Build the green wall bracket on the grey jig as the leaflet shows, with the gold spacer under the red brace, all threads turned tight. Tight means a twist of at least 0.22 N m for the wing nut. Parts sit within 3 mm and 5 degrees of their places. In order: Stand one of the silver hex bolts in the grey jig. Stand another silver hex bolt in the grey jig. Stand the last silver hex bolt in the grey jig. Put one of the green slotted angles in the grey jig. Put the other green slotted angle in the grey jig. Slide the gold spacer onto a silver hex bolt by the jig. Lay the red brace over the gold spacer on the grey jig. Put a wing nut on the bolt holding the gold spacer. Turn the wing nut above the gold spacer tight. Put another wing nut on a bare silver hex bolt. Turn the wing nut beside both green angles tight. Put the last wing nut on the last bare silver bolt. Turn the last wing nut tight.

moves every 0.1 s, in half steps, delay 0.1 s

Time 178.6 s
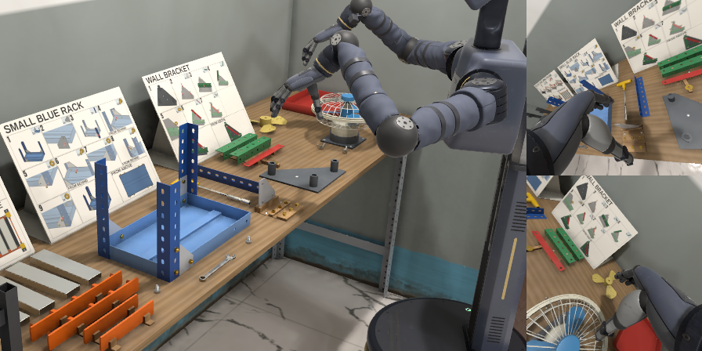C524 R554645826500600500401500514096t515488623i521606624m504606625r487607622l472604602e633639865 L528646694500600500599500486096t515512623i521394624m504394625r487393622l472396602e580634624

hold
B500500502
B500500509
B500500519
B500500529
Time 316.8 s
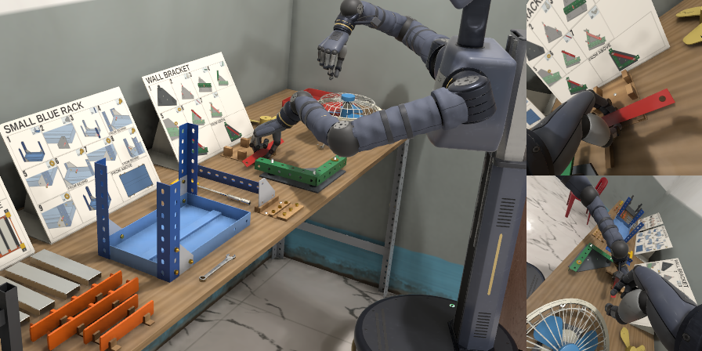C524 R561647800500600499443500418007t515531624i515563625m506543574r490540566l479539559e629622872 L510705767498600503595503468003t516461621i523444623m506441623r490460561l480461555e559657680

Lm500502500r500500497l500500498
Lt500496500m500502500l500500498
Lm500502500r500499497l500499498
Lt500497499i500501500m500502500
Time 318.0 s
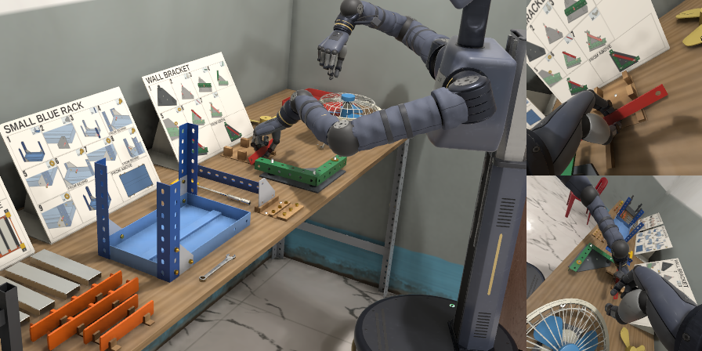C524 R561647800500600499443500418007t515531624i515563625m506543574r490540566l479539559e629622872 L510704767498600504595503468000t516458622i523446624m506445624r490458556l478459551e559657680

L500476500
L500480500t501496499
Li499503500
L500496500
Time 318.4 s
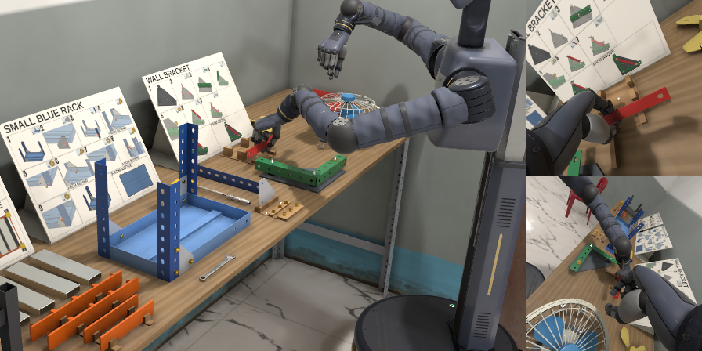C524 R561647800500600499443500418007t515531624i515563625m506543574r490540566l479539559e629622872 L510700768498600504595503468000t516457622i523447624m506446623r490457556l478458551e559655680

Li500503499
Lt500496499i500504499m500502500
L501498498
L501492498505502507500
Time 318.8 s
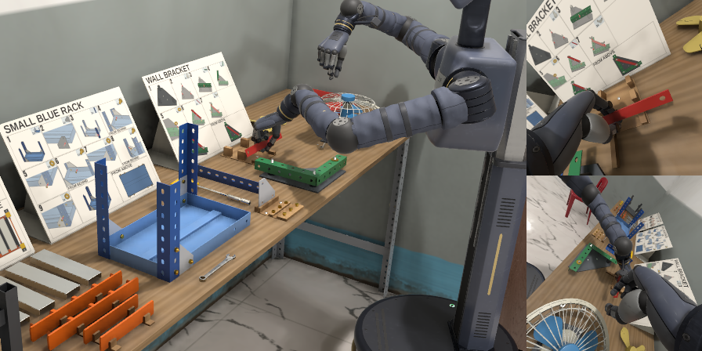C524 R561647800500600499443500418007t515531624i515563625m506543574r490540566l479539559e629622872 L510700768498600504595503468000t516457622i523449624m506446624r490457556l478458551e558655680

L501486498508502515500t501494498m499503499
L501486498512502526500i499503499e503508471
L498490499517502533500
L501506498522502539500i499504498
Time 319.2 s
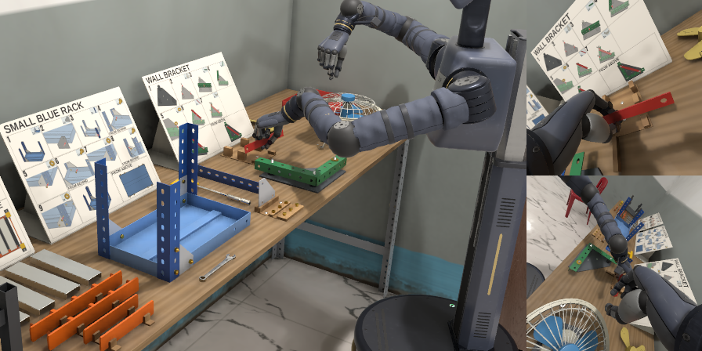C524 R561647800500600499443500418007t515531624i515563625m506543574r490540566l479539559e629622872 L509697768481597512592522468000t516456622i523449625m506447624r490457556l478458551e559657674

L504522498523504544500
L505530497523504541500
L505528497521504537500
L504526498518502531500i500501500e534548484
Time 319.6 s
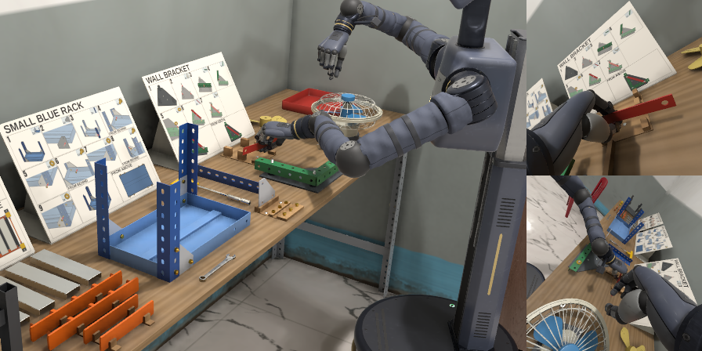C524 R561647800500600499443500418007t515531624i515563625m506543574r490540566l479539559e629622872 L509702768455585529580552472000t515456622i523450624m506447624r490457556l478458551e567670667

L501524498515502526500e528538492
L501522498508500515500
L501520498
Li499503499
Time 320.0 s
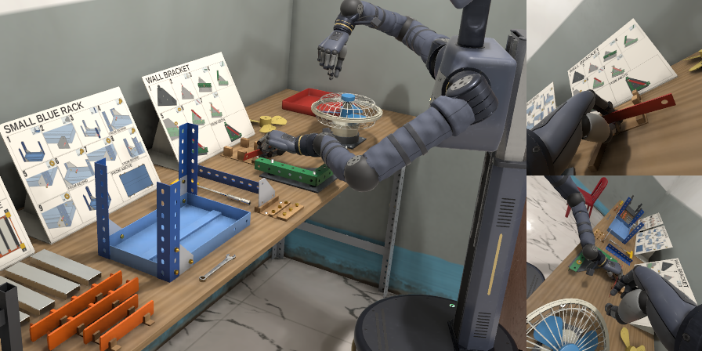C524 R561647800500600499443500418007t515531624i515563625m506543574r490540566l479539559e629622872 L509706768446577534573563475000t515455622i523449625m506447624r490457556l478458551e571676666

L500504500m500503499
hold
hold
Lt501497499
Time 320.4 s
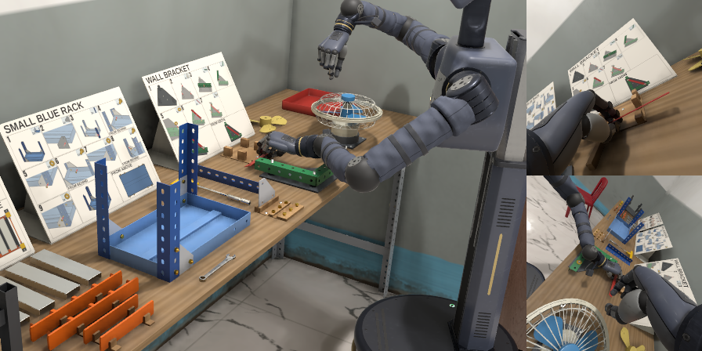C524 R561647800500600499443500418007t515531624i515563625m506543574r490540566l479539559e629622872 L509706768445576534573563475000t515454622i523448625m506447624r490457556l478458551e571676666

Lt501502500i500500499m500499499r500501502l500501501
Lt500511502i501491500m501492500r500502506l501502505
Lt500518503i500489500m501487501r500502505
Lt500520504i500488501r500502507l500501504
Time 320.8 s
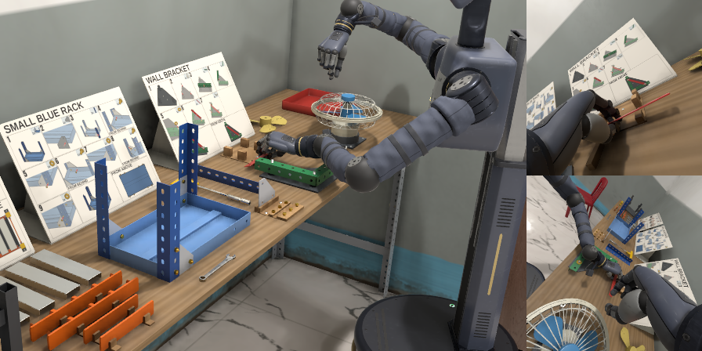C524 R561647800500600499443500418007t515531624i515563625m506543574r490540566l479539559e629622872 L509706768445576534573563476000t516456621i524441625m506440624r490459561l479460555e571676667

Lt499522504m500493501r500501505
Lt499523503l500500502
Lt498524504i500499500
Lt498525504l500500502
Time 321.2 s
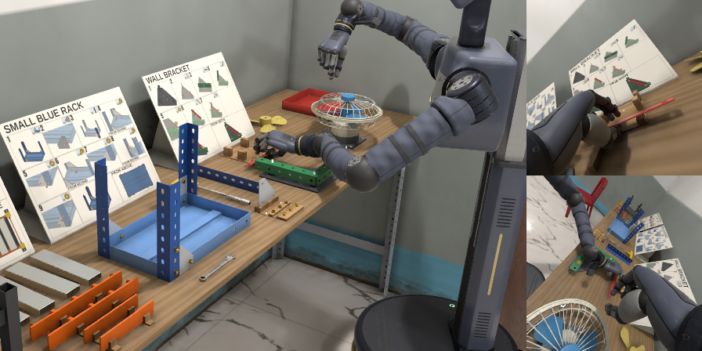C524 R561647800500600499443500418007t515531624i515563625m506543574r490540566l479539559e629622872 L509705768445576534573564476014t516463621i524434626m506434625r490460566l478460557e571676667

Lt498526504
Lt498527504l500500501
L505508497t498529504l501501501
L511502493t497530504
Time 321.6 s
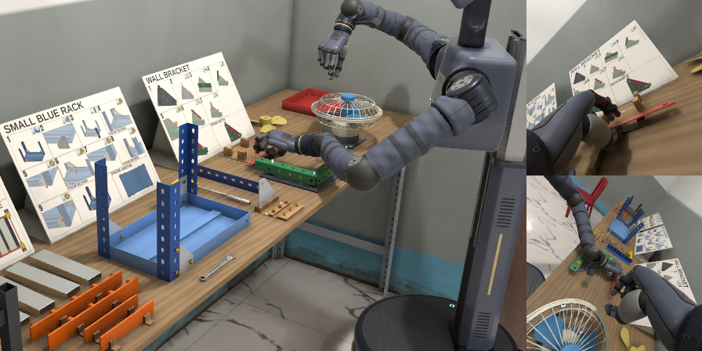C524 R561647800500600499443500418007t515531624i515563625m506543574r490540566l479539559e629622872 L509705768445576535573564476017t516465622i524434626m506433625r490460566l478460559e571676667

L515498492t497530503
L516496490t496528502
L513494490t497519500
L509496492t497515500
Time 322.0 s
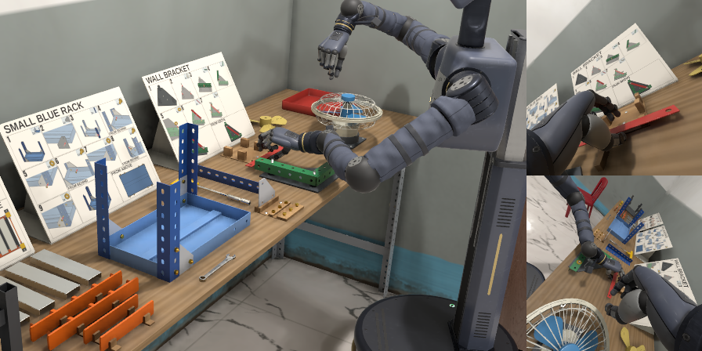C524 R561647800500600499443500418007t515531624i515563625m506543574r490540566l479539559e629622872 L512702767445576535573564476033t515482626i524434626m506433625r490460566l479461559e571675664

L505500494t498510500
Lt498506500
Lt498502500
Lt498500500
L498502499t498502499i500496500m500496500
L498496499495502493500t499501499
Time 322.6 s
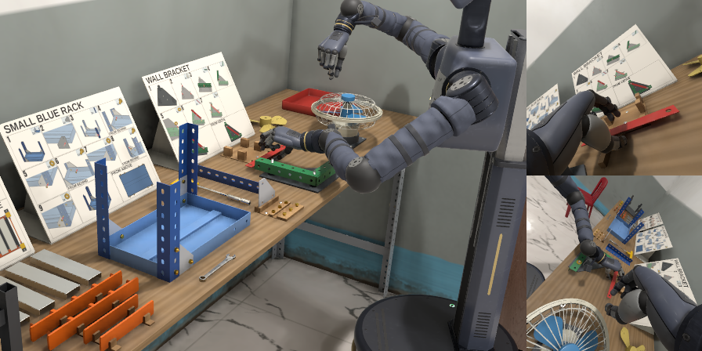C524 R561647800500600499443500418007t515531624i515563625m506543574r490540566l479539559e629622872 L513701766446577534574563475035t514484626i524434626m506433625r490460566l479461559e571675663

L496486499490504487500t499500499i500496500e477466499
L493476502484506479500t500496500e465446501
L493472505479508472500t501493500e458434509
L491472508474510465500
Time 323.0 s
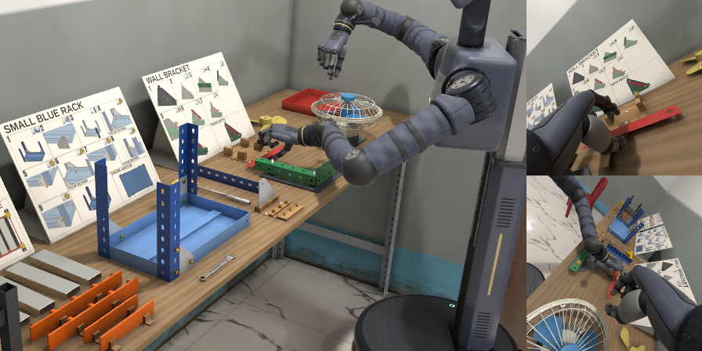C524 R561647800500600499443500418007t515531624i515563625m506543574r490540566l479539559e629622872 L512699766456585529579552468038t514483625i524429626m506430625r490460566l479461559e565665664

L487474510471510460500t501496500
L484482513473510461500
L484496513474510465500
L487508510479508472500
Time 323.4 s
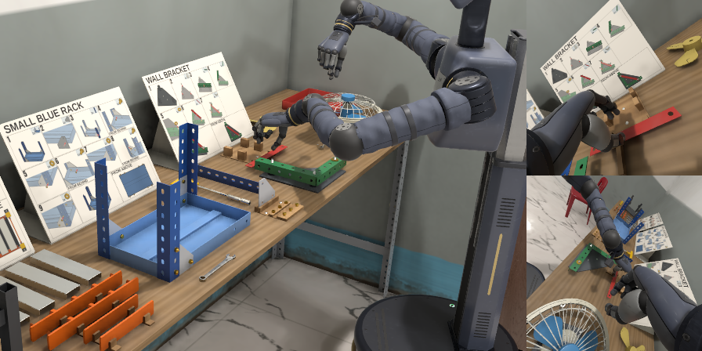C524 R561647800500600499443500418007t515531624i515563625m506543574r490540566l479539559e629622872 L510695767483598513587521455034t515478625i524429626m506430625r490460566l479461559e557651672

L491514508484506479500
L496514505489504485500
L499510502492502491500
hold
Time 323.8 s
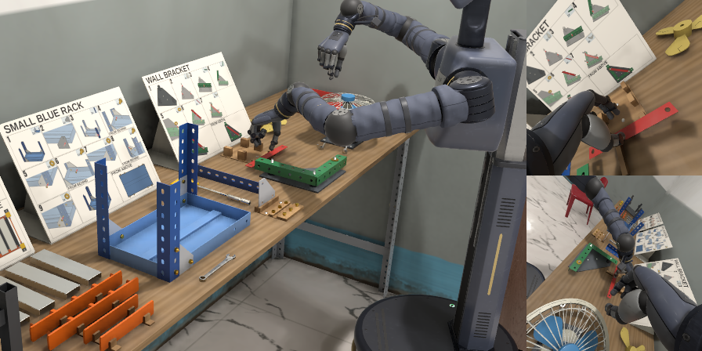C524 R561647800500600499443500418007t515531624i515563625m506543574r490540566l479539559e629622872 L509698768497600502586504450033t515478625i524429626m506429625r490460566l479461559e556648678

L500502500498500499500
hold
hold
L510508495502502501500
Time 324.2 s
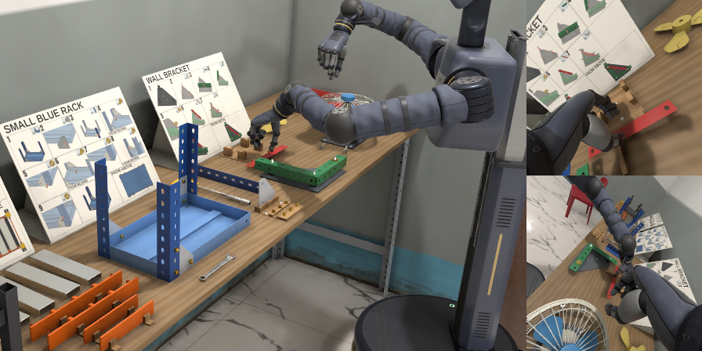C524 R561647800500600499443500418007t515531624i515563625m506543574r490540566l479539559e629622872 L509698768498600501586502450033t515478625i524429626m506429625r490460566l479461559e556648678

L516516490
L513524490502502501500
L508526494e502506491
L503524497e503506497
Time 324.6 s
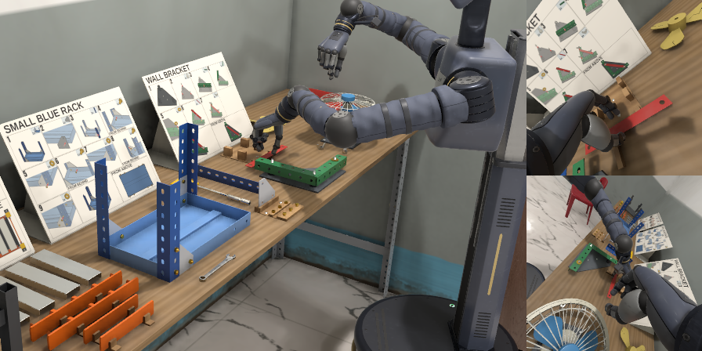C524 R561647800500600499443500418007t515531624i515563625m506543574r490540566l479539559e629622872 L511702767497600502586503448033t515478625i524429626m506429625r490460566l479461559e557650675

L500516500
L502510501
hold
hold
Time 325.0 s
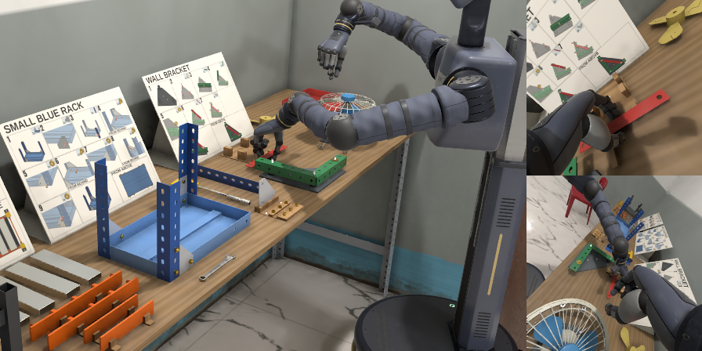C524 R561647800500600499443500418007t515531624i515563625m506543574r490540566l479539559e629622872 L511705767498600502586503448033t515478625i524429626m506429625r490460566l479461559e557652676

hold
L500496500
L500494500499500502500
hold
L501502498
